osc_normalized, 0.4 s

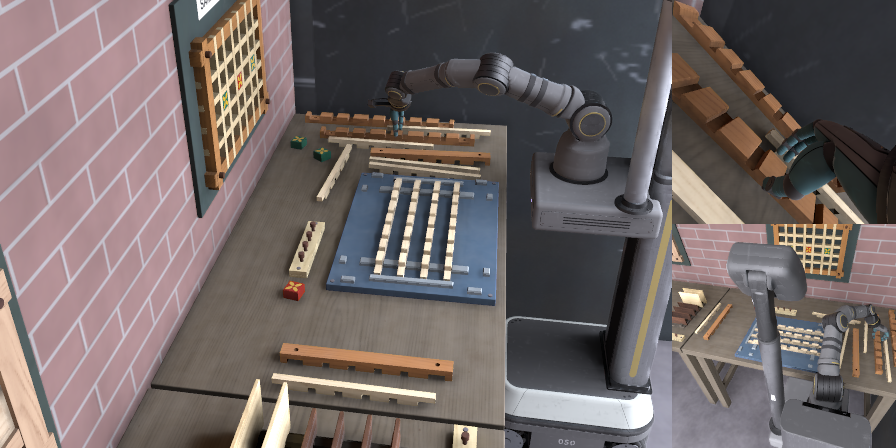R 571 -240 16, 0 0 -100, 2 -100 0, 32, tips 13 17 105, 17 62 105, 3 62 105. Base. Camera 319 1924 1072, 17 -83 -54, -98 -19 -2

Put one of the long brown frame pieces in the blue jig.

[0.000, 0.000, -0.044, 0.000, 0.000, 0.000, 0.19, 0.000, 0.000, 0.000, 0.000, 0.000, 0.000, 0.000, 0.000, 0.000, 0.000, 0.000, 0.000]
